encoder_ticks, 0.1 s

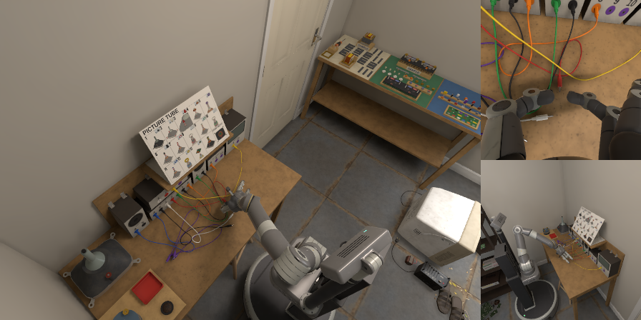R joints -89 36 -96 137 67 30 25, 554 3 68, 57 -15 -81, -8 -99 12, 21, tips 0 -23 158, 30 125 157, 0 21 160, -30 122 159. Torso joints 532. Camera 117 593 1460, 33 -49 -81, -77 -63 7
1033,2459,957,3603,2806,2392,2337,21,0,-23,158,30,125,157,0,21,160,-30,122,159,532

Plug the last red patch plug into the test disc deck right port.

1038,2454,962,3604,2812,2387,2329,21,0,-24,158,30,124,156,0,21,160,-30,125,157,532
